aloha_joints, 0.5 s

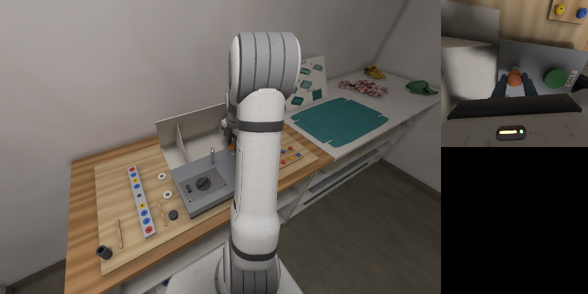R joints 28 20 112 0 47 49, 481 -219 115, 1 0 -100, -97 -22 -1, 33. Torso joints 504. Base. Camera -4 110 660, 64 -35 -69, -48 -88 0
[0.482, 0.346, 1.957, 0.004, 0.825, 0.860, 0.30, 0.504, 0.000, 0.000, 0.000]

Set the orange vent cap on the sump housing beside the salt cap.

[0.487, 0.393, 1.969, 0.005, 0.778, 0.854, 0.20, 0.504, 0.000, 0.000, 0.000]
